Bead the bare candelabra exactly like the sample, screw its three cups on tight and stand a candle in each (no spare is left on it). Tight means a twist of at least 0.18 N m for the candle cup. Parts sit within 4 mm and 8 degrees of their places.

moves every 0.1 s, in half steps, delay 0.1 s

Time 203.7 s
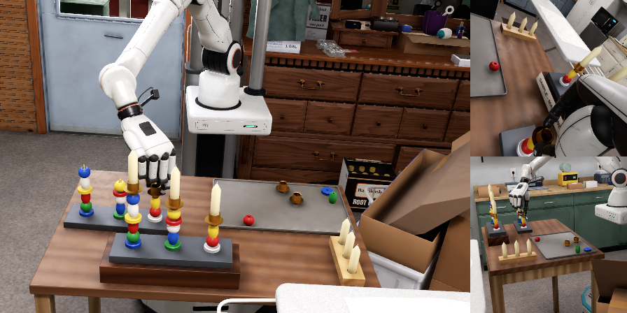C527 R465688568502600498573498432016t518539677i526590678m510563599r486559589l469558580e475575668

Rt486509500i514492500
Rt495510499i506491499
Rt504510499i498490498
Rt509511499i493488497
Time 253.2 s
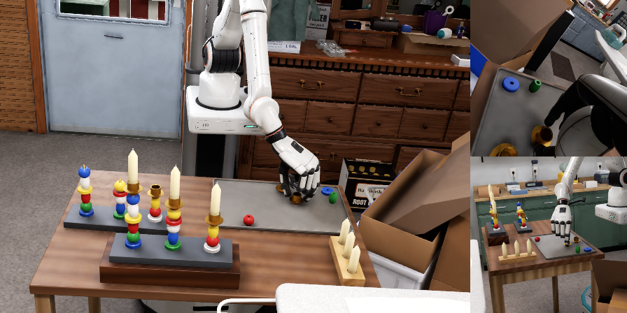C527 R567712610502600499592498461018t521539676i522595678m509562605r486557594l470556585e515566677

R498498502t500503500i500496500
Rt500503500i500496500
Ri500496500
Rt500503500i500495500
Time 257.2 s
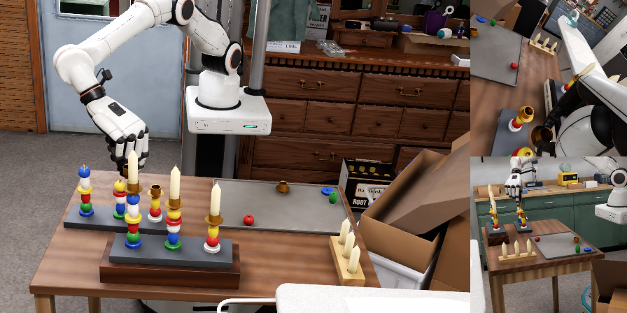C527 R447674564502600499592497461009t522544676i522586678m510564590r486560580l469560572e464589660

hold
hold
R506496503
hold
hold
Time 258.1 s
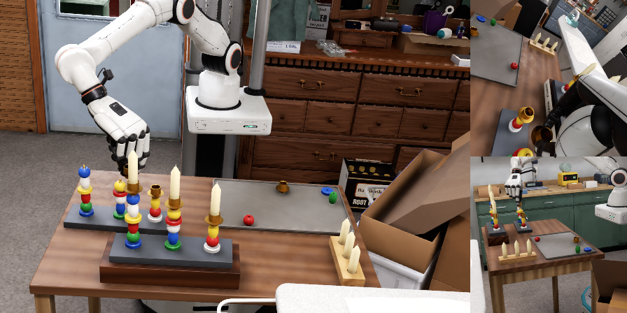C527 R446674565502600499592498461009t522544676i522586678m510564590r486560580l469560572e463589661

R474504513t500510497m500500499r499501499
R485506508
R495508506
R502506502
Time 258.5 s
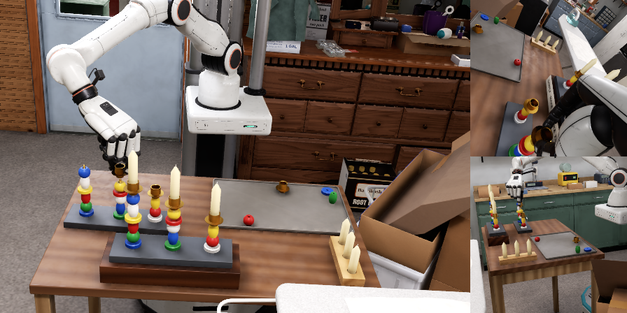C527 R441676567503600499592497461010t521544676i522586678m510564589r485561579l469560572e461591661

R502506502
R502506502
R502506502
R502504502
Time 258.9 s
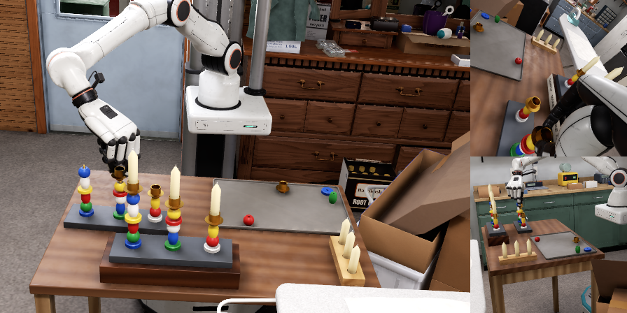C527 R441678567502600499592497461009t521544676i522586678m510564589r485561579l469560572e461591660

hold
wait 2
Rt501505499i501495499m500500502r500499501l500500501
Rt500496500i500504500m500500503r500499503l500499502
Rt498495500i502505500m500499504r500499504l501499503
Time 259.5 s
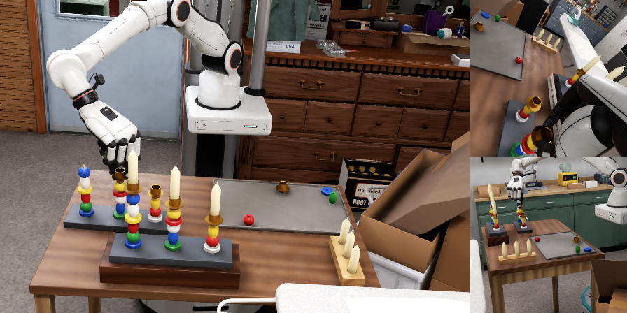C527 R441678567502600499592497461010t521544676i522587678m510563590r486560580l468560572e461591660

Rt492497500i508502500m500499504l501499503
Rt485503500i513497500m500500503r500500503
Rt483508500i515492500m500500503l501500502
Rt488509500i510491500r500500502
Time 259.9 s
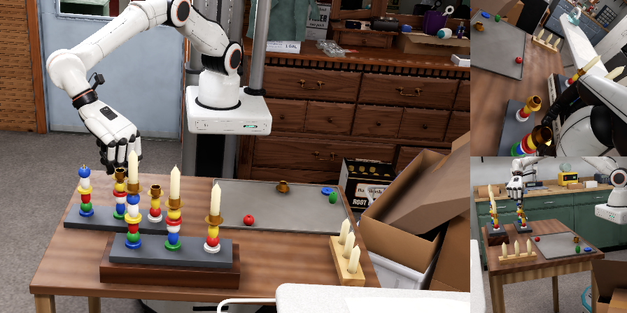C527 R441678567502600499592497461010t507544676i535587678m510563595r486560584l469558576e461591660

Rt497510500i503491499m500500502l501500502
Rt506511499i497490498r500499501
Rt509511499i494489497m500500501r500499501
Rt510506499i495492497m500500501
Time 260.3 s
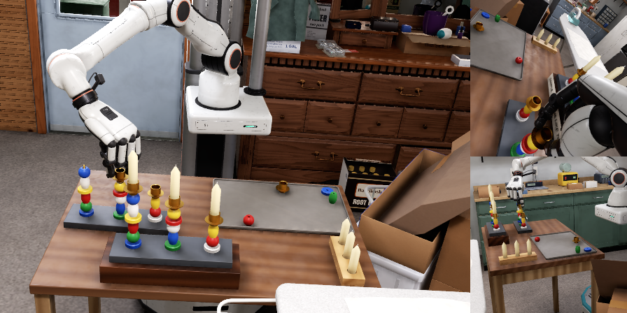C527 R441678567502600499592497461000t504552676i539580678m510563597r486559586l469558578e461591660

R502498502t510505499i494492497r500500501
Rt510506499m500500501l500500501
Rt511506498i493492496
Rt512507498i493492496
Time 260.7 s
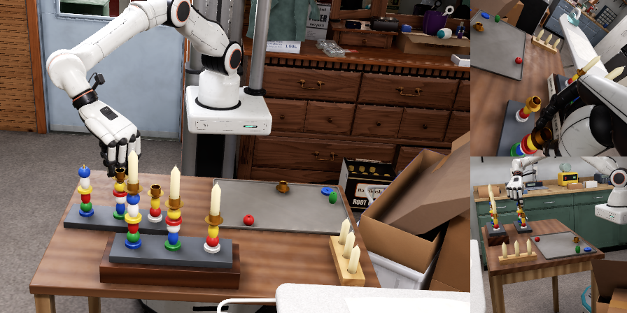C527 R441678567503600499592497461003t508549676i535583679m510563598r486559587l469558579e461591660

Rt513507497i492492496
Rt512509497i493490496m500500501
Rt511510497i494489496
Rt510511497r500500501
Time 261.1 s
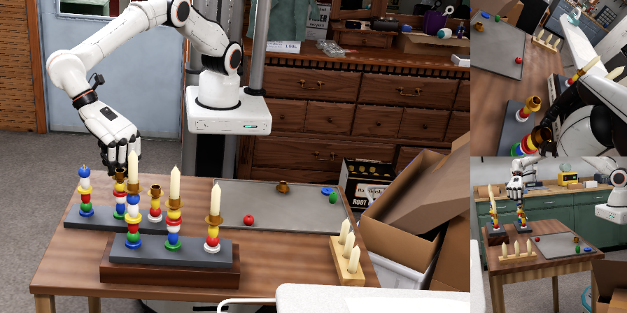C527 R441678567503600499592497461008t516545676i525587678m510563598r486559587l469558579e461591660

Rt505499500i498501500
Rt503496500i500504500
Rt500495500i500504500
Rt495497499i505502499
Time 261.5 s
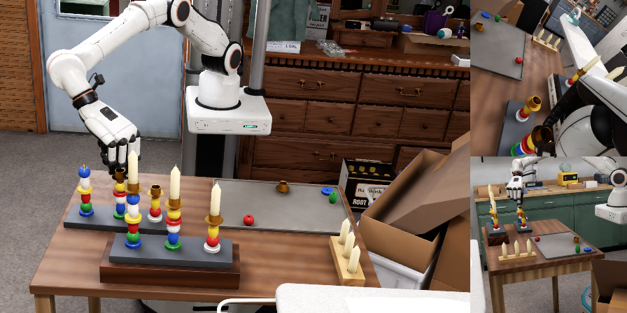C527 R441678568502600499592497461012t521542676i522589678m510563599r486559588l469558579e461591660

Rt488501500i511498500
Rt484507500i516494500
Rt485509500i514492500
Rt493510499i506492499
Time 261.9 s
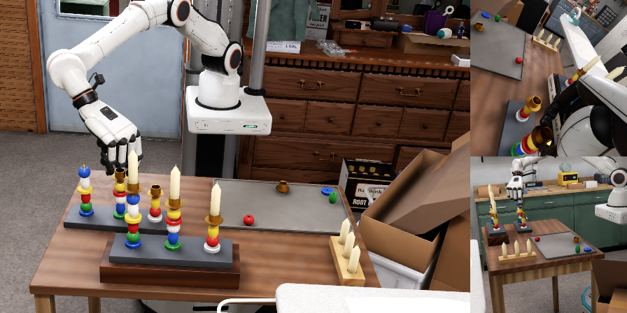C527 R441678568502600499592497461010t507544676i537587678m510563599r486559588l469558579e461591660

Rt503510499i498490498
Rt509511499i494488497
Rt510507500i494492498
hold
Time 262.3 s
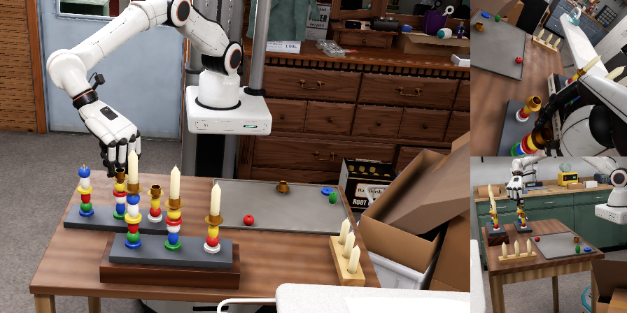C527 R441678567502600499592497461000t504552676i538579677m510563599r486559588l469558579e461591660

Rt510506499i495494498
Rt511506498i495494497
Rt512506498i494494497
Rt513507497i493493496
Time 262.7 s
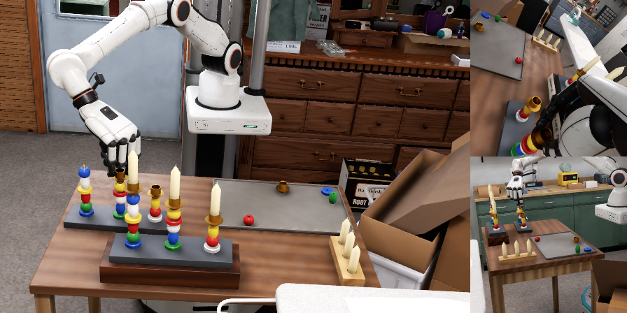C527 R441678567502600499592497461002t508549676i534582678m510563599r486559588l469558579e461591660

Rt513508497i493493496
Rt513509497i494491497
Ri495490497
Rt506499500i496501500
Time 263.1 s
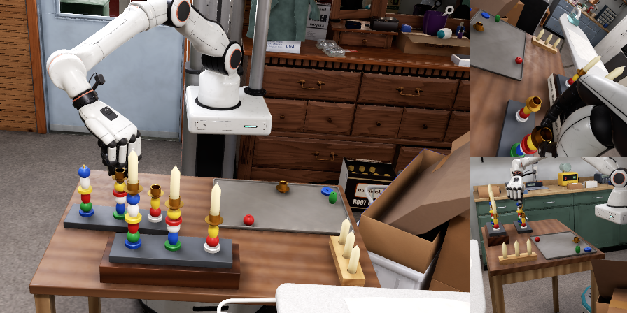C527 R441678567502600499592497461009t517545676i525586678m510563599r486559588l469558579e461591660

Rt503497500i498503500
Rt502495500i500504500
Rt498497500i503503500
Rt490500500i509500500
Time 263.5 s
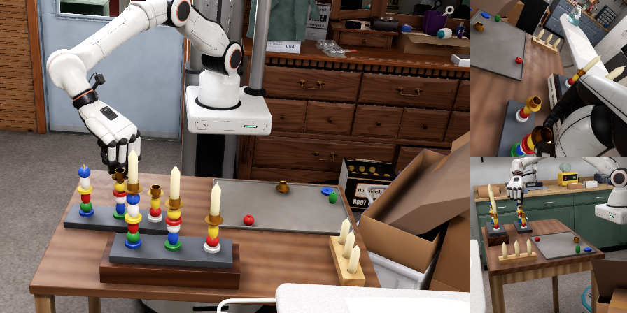C527 R441678568502600499592497461014t521541676i522590678m510563599r486559588l469558579e461591660

Rt484505500i514496500
Rt483509500i515492500
Rt490509499i509491499
Rt499510499i501491498
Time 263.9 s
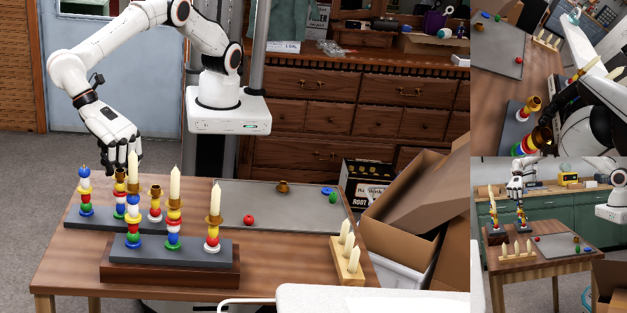C527 R441678567502600499592497461004t502548676i540583678m510563599r486559588l469558579e461591660

Rt507511499i495489498
Rt509511499i494489497
Rt510506500i496493498
Rt510506499i495494497
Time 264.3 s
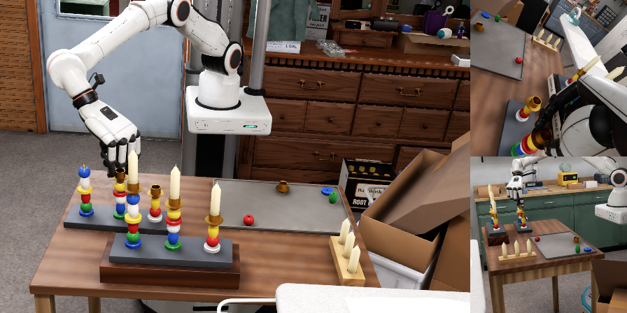C527 R441678568502600499592497461000t504552676i537579678m510563599r486559588l469558579e461591660

Rt511505499
Rt512505498i494494497
Rt513506498i493494497
Rt513507497i492493496
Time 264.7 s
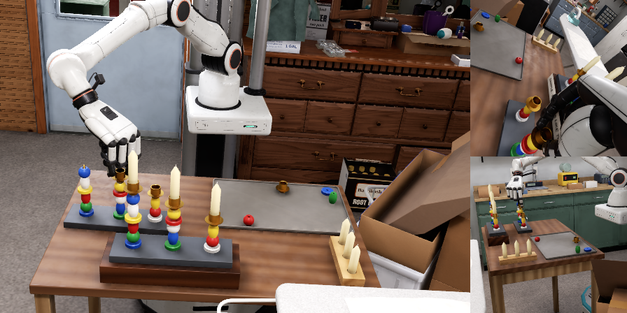C527 R441678567502600499592497461003t509548676i533582678m510563599r486559588l469558579e461591660

Rt513509497i493492497
Rt512510497i495491497
Ri497490497
Rt504498500i498501500
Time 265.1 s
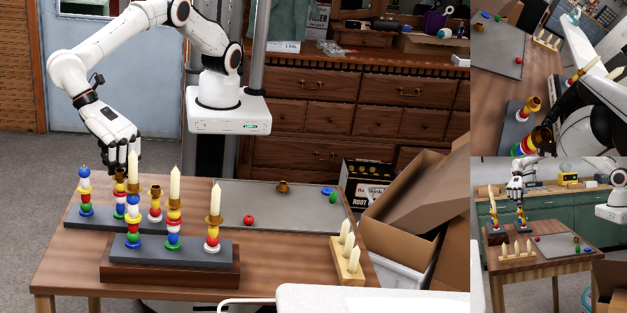C527 R441678567502600499592497461009t519545676i524587678m510563599r486559588l469558579e461591660

Rt502495500i499504500
Rt500496500i501504500
Rt493498500i506502500
Rt486503500i512498500
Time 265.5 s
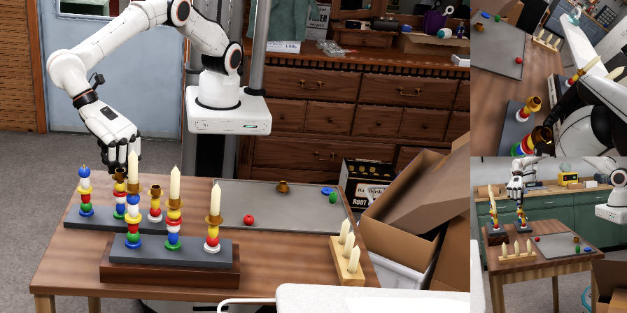C527 R441678568502600499592497461015t520540676i524591678m510563599r486559588l469558579e461591660

Rt483507500i516493500
Rt487509499i512491499
Rt496510499i505491499
Rt504511499i497490498
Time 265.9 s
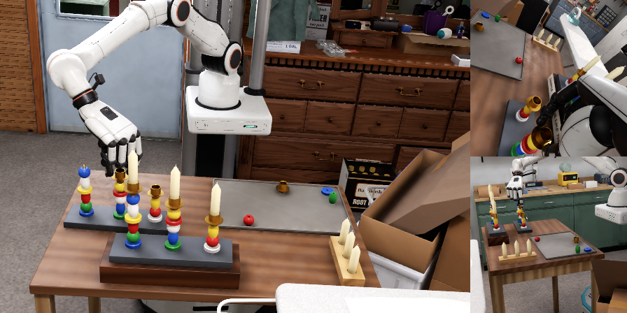C527 R441678568502600499592497461004t503548676i540583678m510563599r486559588l469558579e461591660

Rt509511499i494489497
Rt510507500i495493498
Ri495494498
Rt511505499i495494498
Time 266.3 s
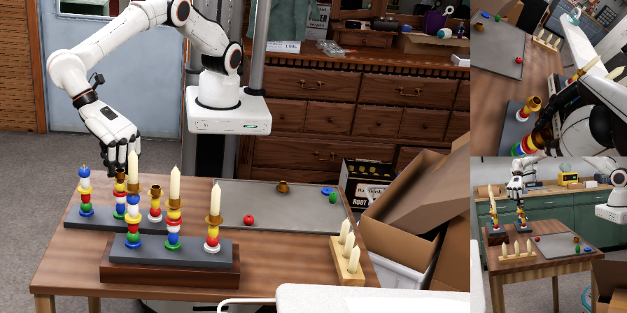C527 R441678567502600499592497461000t505552676i537579678m510563599r486559588l469558579e461591660

Rt511505498i494494497
Rt512506498i493494497
Rt513507497i493493496
Rt513508497i493492496
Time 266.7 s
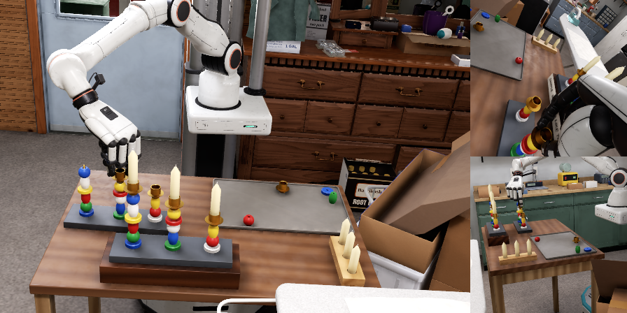C527 R441678567502600499592497461006t512546676i530584678m510563599r486559588l469558579e461591660

Rt512510497i494491497
Rt510511497i496490497
Rt505500500i497501500
Rt502497500i499503500
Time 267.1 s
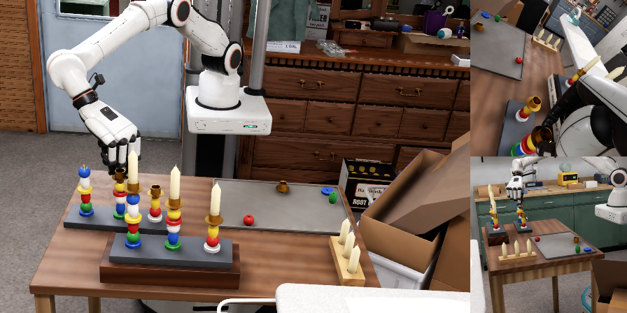C527 R441678567502600499592497461009t520544676i523587678m510563599r486559588l469558579e461591660

Rt501495500i500504500
Rt496497499i504503499
Rt489500500i510500500
Rt484506500i515495500
